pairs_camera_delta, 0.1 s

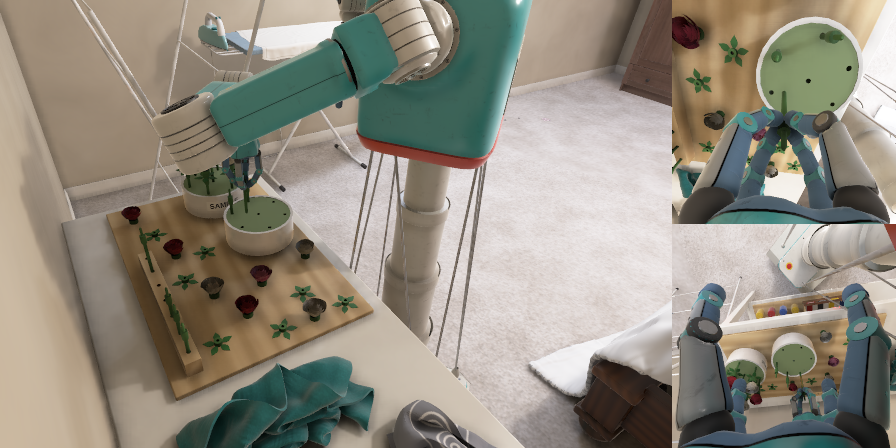R 34 -309 1093, -4 82 57, -37 52 -77, 126, tips 0 -73 123, 72 0 123, 0 72 123, -72 0 123. L -207 -94 1038, -3 81 58, 2 -58 81, 7, tips 0 10 123, 10 0 123, 0 -10 123, -10 0 123. Base. Camera 723, 4 -81 -58

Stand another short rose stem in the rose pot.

R: position x=+0 y=+0 z=+0 | L: position x=+26 y=-24 z=+38 rotation rx=+0.0 ry=+0.2 rz=+0.1 grip=-7 thumb thumb_x=+0 thumb_y=-10 thumb_z=-6 index index_x=-16 index_y=+0 index_z=-10 middle middle_x=+0 middle_y=+18 middle_z=-11 ring ring_x=+16 ring_y=+0 ring_z=-9 | base forward=+0 left=+0 turn_left=+0.0
